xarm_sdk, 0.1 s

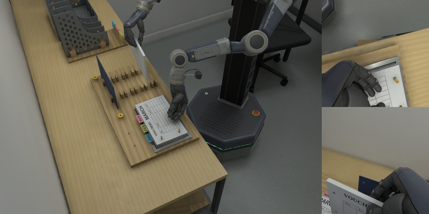R 511 -285 1036, 34 34 -88, 83 -54 11, 4, tips 15 37 124, 20 56 126, 4 55 125, -12 53 122, -26 52 109. L 651 -26 857, 89 2 -46, 44 -29 85, 18, tips 15 -30 124, 21 -63 125, 4 -63 125, -13 -63 122, -28 -66 109. Base. Camera 1349 390 1843, -54 -37 -75, -53 85 -3
right.set_servo_cartesian([511.3, -285.2, 1036.2, 172.8, -27.8, 60.5])
right.set_gripper_position(34)
right.move_thumb(15.3, 36.9, 124.0)
right.move_index(20.3, 56.1, 125.5)
right.move_middle(4.0, 55.3, 125.0)
right.move_ring(-12.4, 53.1, 121.5)
right.move_little(-26.5, 52.1, 108.9)
left.set_servo_cartesian([651.1, -26.1, 857.2, 118.4, -15.2, 83.1])
left.set_gripper_position(158)
left.move_thumb(14.7, -30.4, 124.1)
left.move_index(21.3, -63.2, 125.0)
left.move_middle(4.1, -63.3, 125.1)
left.move_ring(-12.6, -63.2, 121.7)
left.move_little(-27.5, -65.5, 109.0)
base.move(0.0, 0.0, 0.0)

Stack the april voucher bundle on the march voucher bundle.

right.set_servo_cartesian([511.1, -285.0, 1036.9, 172.8, -27.8, 60.5])
right.set_gripper_position(0)
right.move_thumb(14.4, 56.9, 116.0)
right.move_index(20.1, 43.6, 120.4)
right.move_middle(4.2, 53.1, 124.0)
right.move_ring(-12.5, 50.5, 120.1)
right.move_little(-25.9, 51.4, 108.7)
left.set_servo_cartesian([648.0, -24.7, 866.3, 118.3, -15.2, 83.2])
left.set_gripper_position(161)
left.move_thumb(14.6, -30.3, 124.2)
left.move_index(21.2, -62.8, 125.7)
left.move_middle(4.1, -63.1, 125.1)
left.move_ring(-11.9, -63.3, 121.4)
left.move_little(-27.6, -65.4, 109.1)
base.move(0.1, 0.1, 0.0)
